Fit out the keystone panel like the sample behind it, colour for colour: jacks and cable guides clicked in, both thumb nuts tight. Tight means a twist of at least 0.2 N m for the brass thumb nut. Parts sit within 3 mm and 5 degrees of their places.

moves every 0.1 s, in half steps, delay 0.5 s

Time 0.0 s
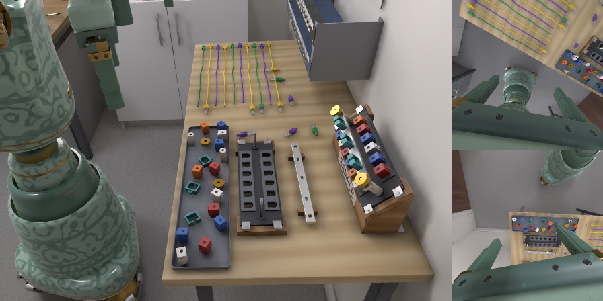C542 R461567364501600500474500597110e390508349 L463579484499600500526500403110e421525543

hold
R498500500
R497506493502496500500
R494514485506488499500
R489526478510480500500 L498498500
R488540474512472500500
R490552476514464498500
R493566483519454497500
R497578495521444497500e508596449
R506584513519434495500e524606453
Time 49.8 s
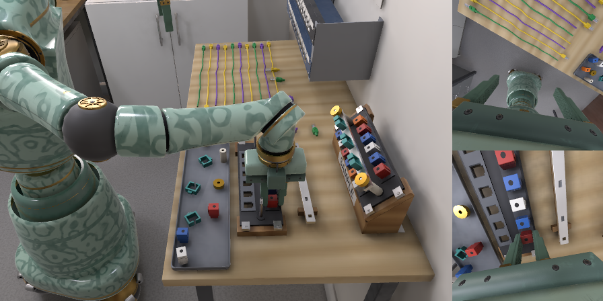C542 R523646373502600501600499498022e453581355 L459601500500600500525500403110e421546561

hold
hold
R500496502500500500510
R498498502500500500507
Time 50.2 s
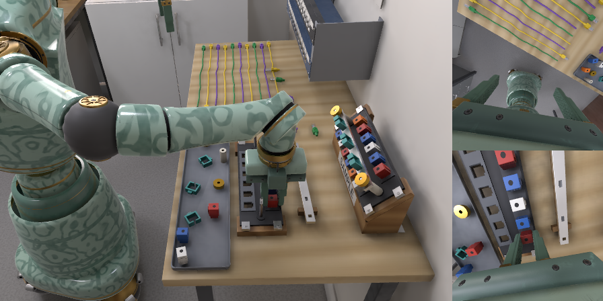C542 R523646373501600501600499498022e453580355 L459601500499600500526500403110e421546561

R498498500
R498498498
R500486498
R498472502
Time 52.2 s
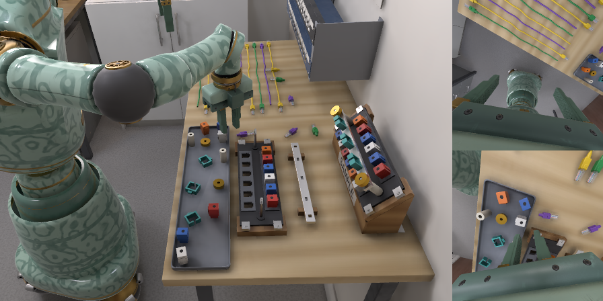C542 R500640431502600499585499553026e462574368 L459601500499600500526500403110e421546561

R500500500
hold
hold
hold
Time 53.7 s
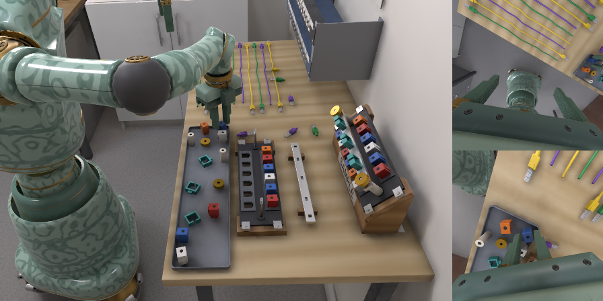C542 R496647441500600500578500562026e467576377 L459601500499600500526500403110e421546561

hold
hold
hold
hold
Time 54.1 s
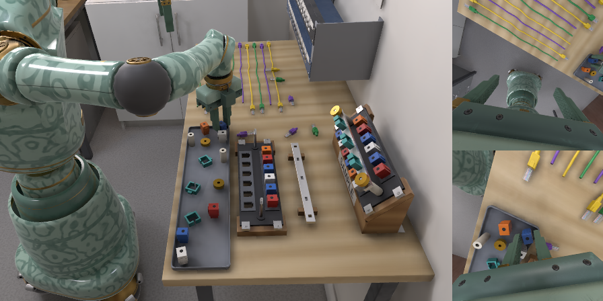C542 R496648441501600500578500562026e467577377 L459601500499600500526500403110e421546561

R498490500
R498476500
R500458498500498500500
R503448492500492500500
R516462466500470500500
R530482438500446500500
R542494412500426500500
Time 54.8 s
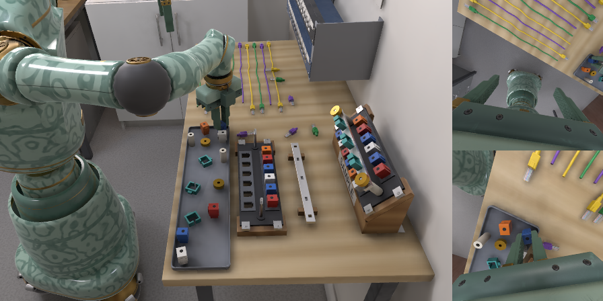C542 R496648441500600500578500562017e467577377 L459601500499600500526500403110e421546561

R548498400500414500500
R545502406500418502500
R539504421498430500500
R524510451498456500500
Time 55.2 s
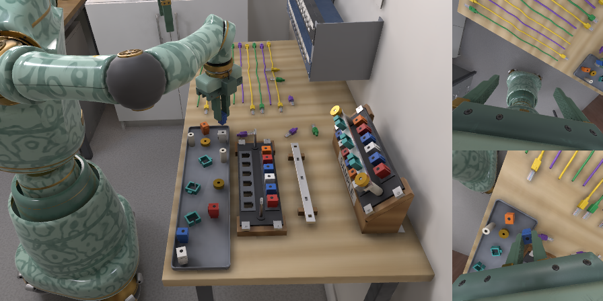C542 R497639438501600500571499570017e465573374 L459601500499600500526500403110e421546561

R509516479500482500500
R501514496
R498508500
hold
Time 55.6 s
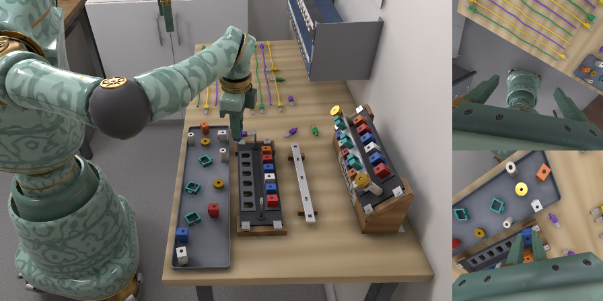C542 R507638418500600501522499598017e459579363 L459601500499600500526500403110e421546561

hold
hold
R500502500500498500500
R500506500
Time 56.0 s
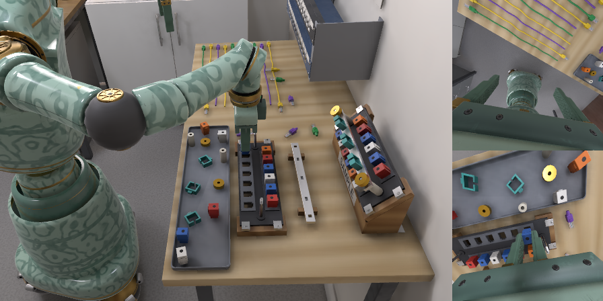C542 R510641412500600501502499600017e458582361 L459601500499600500526500403110e421546561

R500508500
R500508502
R498510502
R498512500
R498518500
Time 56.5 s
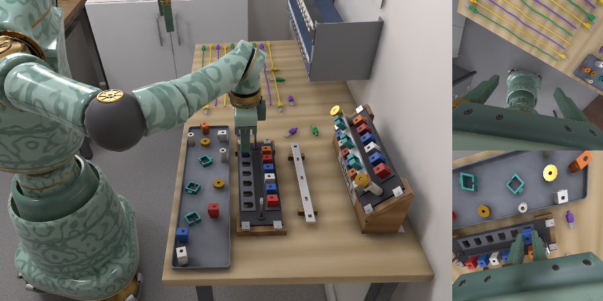C542 R510642412500600501501499600017e458582361 L459601500499600500526500403110e421546561

R498522500
R498524500
R498522500
R498522500
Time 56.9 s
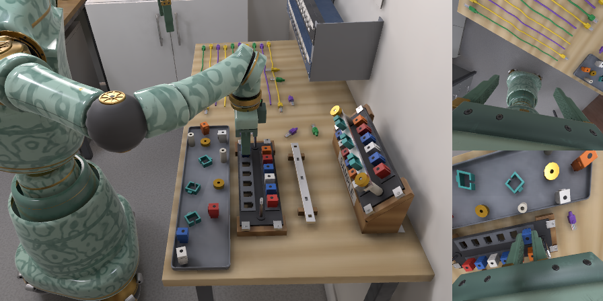C542 R510644412500600500501500600017e458583361 L459601500499600500526500403110e421546561

hold
R498512500
R498500500
R498498500
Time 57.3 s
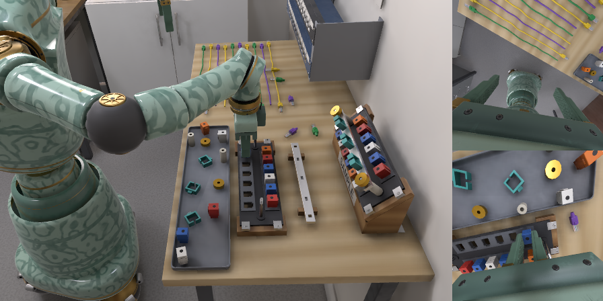C542 R510646412501600500501499600017e458584361 L459601500500600500525500403110e421546561

R498496500
hold
hold
R498496502500500500510
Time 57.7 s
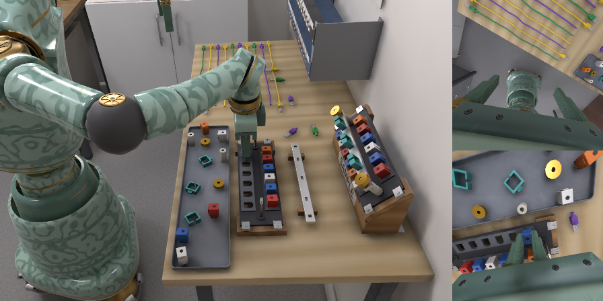C542 R510646412501600500501500600017e458584361 L459602500499600500526500403110e421546561

R498498502500500500505
hold
R500498500
R500488500
R498476498
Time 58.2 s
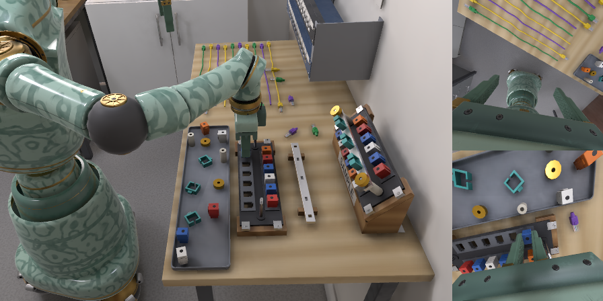C542 R511646412500600501501499600017e458584361 L459601500499600500526500403110e420546561

R495464491
R489460480500498500500
R474472449500496500500
R460488419500492500511
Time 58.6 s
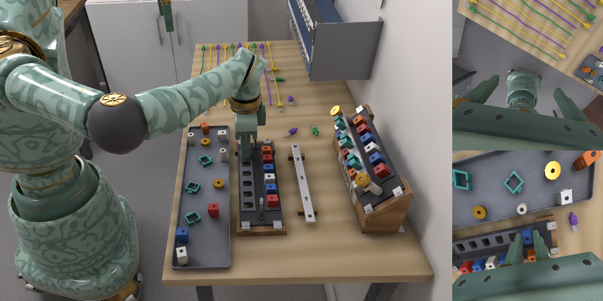C542 R510646412500600501501499600022e458584362 L459601500499600500526500403110e421546561

R449498399500490500500
R446500392500490502500
R445500390500490502500
R443500390500490502500
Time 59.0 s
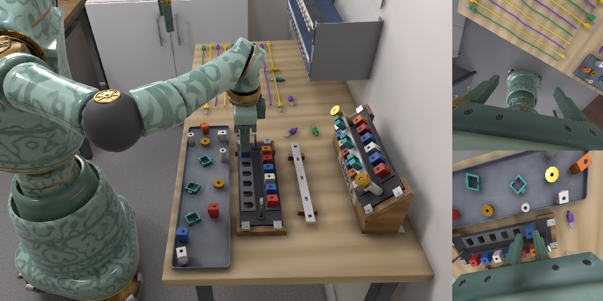C542 R509639410501600501501499600022e457581360 L459601500499600500526500403110e421546561

R443506388500488502500
R445510388500488500500
R445514390498490500500
R446514394498490502500
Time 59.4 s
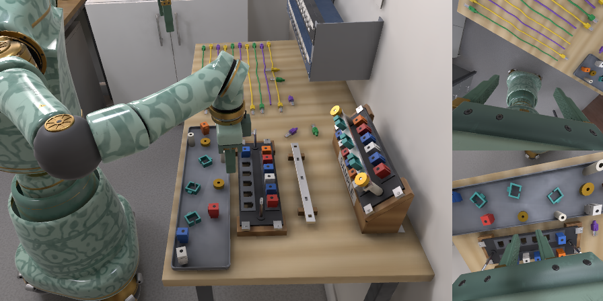C542 R500638390501600501494499600033e442582345 L459601500499600500526500403110e421546561

R454514408498492502500e432510481
R463512427500494500500e447510490
R478508458500496500500e471510493
R492504485e492506499
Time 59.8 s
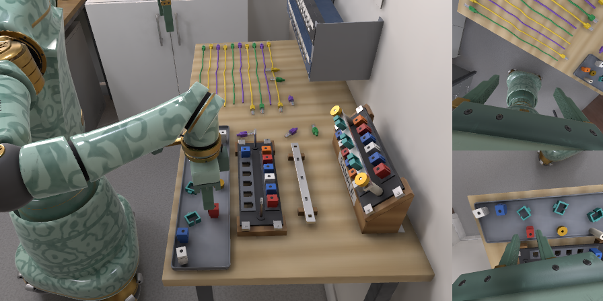C542 R488639366501600501486499599033e422585334 L459601500499600500526500403110e421546561

hold
R500500500
hold
hold
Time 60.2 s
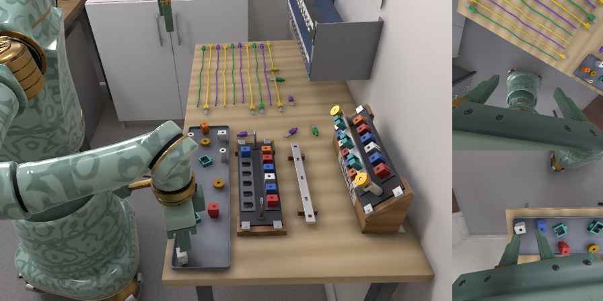C542 R478642346501600500480500598033e407586330 L459601500499600500526500403110e421546561

R500504498
R501510496500502500500
R500518498
R500524500
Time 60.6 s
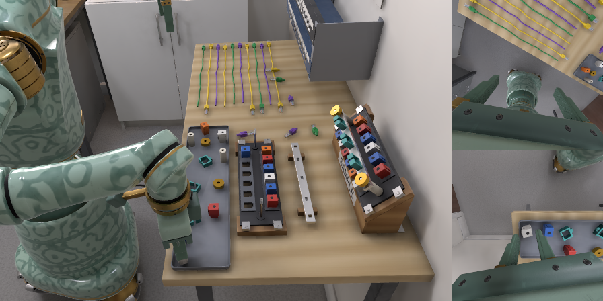C542 R477643344501600500479500598033e406587330 L459601500499600500526500403110e421546561

R500522500
R498514500
R498506500
hold
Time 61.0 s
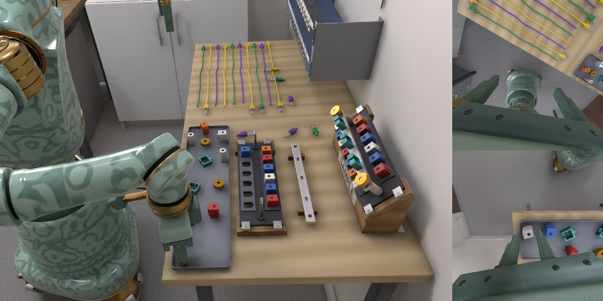C542 R477644344500600500480500598033e406587330 L459601500499600500526500403110e421546561

hold
R500500500500500500468
hold
hold
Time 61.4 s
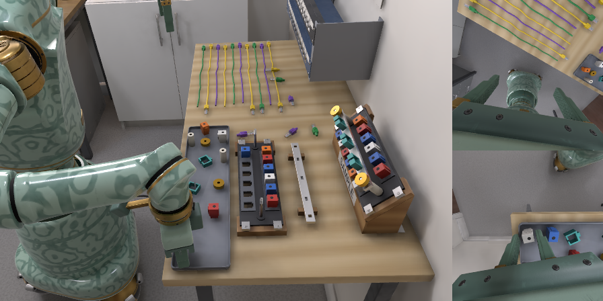C542 R477648343500600500480500598033e406587330 L459601500499600500526500403110e421546561

hold
hold
hold
R500484502
R503470507500496498500
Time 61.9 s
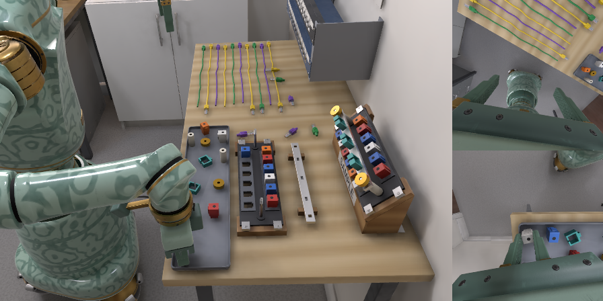C542 R477649343500600500480500598022e406587330 L459601500499600500526500403110e421546561

R517456531500478498500
R533450562500460500500
R550466593498442502500
R559488613500428502500
R564498619500422500500
R564498619502424498500
